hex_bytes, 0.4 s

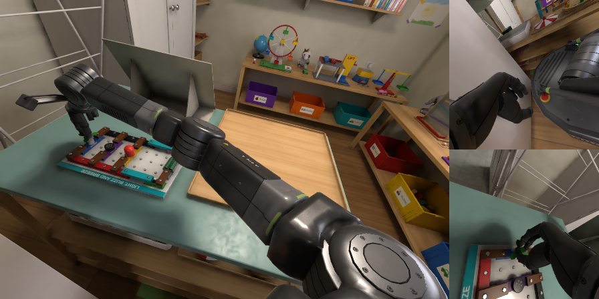R -384 416 478, 0 100 0, -72 0 70, 13, tips 14 32 124, 24 61 125, 6 61 125, -10 43 56, -22 42 51. L -135 805 -316, 9 98 15, 21 13 -97, 31, tips 15 -23 124, 21 -70 126, 4 -70 125, -12 -71 122, -28 -73 109. Base. Head -45 34. Camera 1244, 9 66 74, 99 -14 0

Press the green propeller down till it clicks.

80480D76E800800800D0680C8018008008098008078088008047E78708037E6853800800800800800800AD5800800800800800800800800800800800800800800800800800800800800
